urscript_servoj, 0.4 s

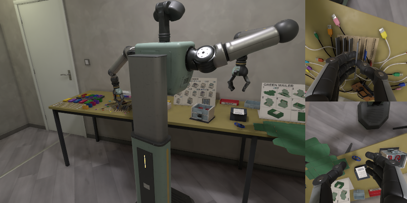R joints 138 64 -129 129 -82 19 60, 401 -329 328, -1 0 -100, 0 100 0, 48, tips 0 -34 145, 23 31 147, 0 32 147, -23 32 147. L joints 99 47 133 70 50 22 87, 315 712 78, 6 -9 -99, -47 87 -11, 0, tips 0 8 144, 23 -7 146, 0 -7 146, -23 -7 146. Torso joints 831. Base. Camera -846 -594 659, 75 58 -32, 60 -80 -4
servoj([2.4052, 1.1137, -2.2446, 2.2558, -1.4354, 0.3278, 1.0405]) # right
rq_move(158) # right
set_thumb([0.000, -0.034, 0.145]) # right
set_index([0.023, 0.031, 0.147]) # right
set_middle([0.000, 0.032, 0.147]) # right
set_ring([-0.023, 0.032, 0.147]) # right
servoj([1.7341, 0.8264, 2.3247, 1.2136, 0.8731, 0.3764, 1.5228]) # left
rq_move(255) # left
set_thumb([0.000, 0.008, 0.144]) # left
set_index([0.023, -0.007, 0.146]) # left
set_middle([0.000, -0.007, 0.146]) # left
set_ring([-0.023, -0.007, 0.146]) # left
set_torso([0.831])
set_base([0.000, 0.000, 0.0000])

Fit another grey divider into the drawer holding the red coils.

rq_move(159) # right
set_index([0.023, 0.032, 0.146]) # right
set_ring([-0.023, 0.031, 0.147]) # right
servoj([1.7479, 0.8243, 2.3113, 1.2189, 0.8783, 0.3829, 1.5221]) # left
set_thumb([0.000, -0.017, 0.128]) # left
set_index([0.023, 0.007, 0.140]) # left
set_middle([0.000, 0.007, 0.140]) # left
set_ring([-0.023, 0.006, 0.140]) # left
